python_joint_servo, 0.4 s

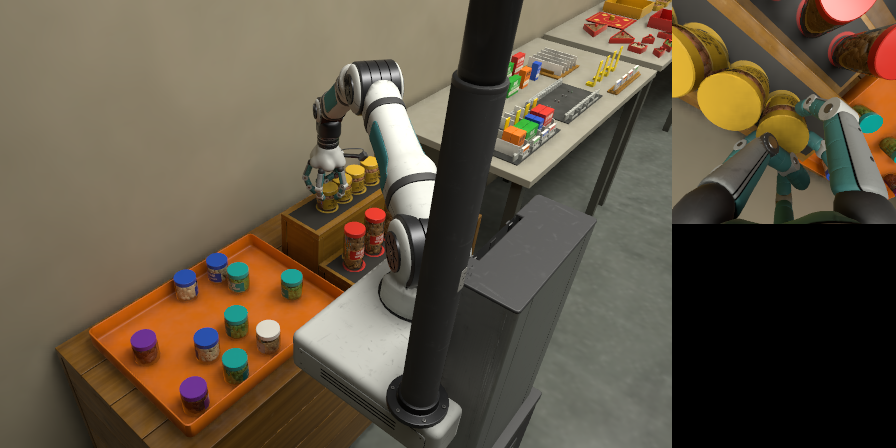R joints 35 62 65 0 52 -109, 612 -391 212, 0 0 -100, 28 96 0, 48, tips 0 28 100, 34 -12 148, 20 27 147, -20 27 146, -34 -12 148. Torso joints 782. Base. Camera -276 656 1141, 50 -62 -61, -76 -65 4
arm.servo_j([0.617, 1.083, 1.141, 0.000, 0.916, -1.904])
arm.gripper.move(0.048)
arm.move_thumb(0.000, 0.028, 0.100)
arm.move_index(0.034, -0.012, 0.148)
arm.move_middle(0.020, 0.027, 0.147)
arm.move_ring(-0.020, 0.027, 0.146)
arm.move_little(-0.034, -0.012, 0.148)
torso.move(0.782)
base.move(0.000, 0.000, 0.000)

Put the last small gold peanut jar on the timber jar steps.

arm.servo_j([0.617, 1.086, 1.139, -0.001, 0.915, -1.903])
arm.gripper.move(0.061)
arm.move_index(0.046, -0.016, 0.148)
arm.move_middle(0.026, 0.035, 0.146)
arm.move_ring(-0.026, 0.035, 0.145)
arm.move_little(-0.045, -0.016, 0.148)
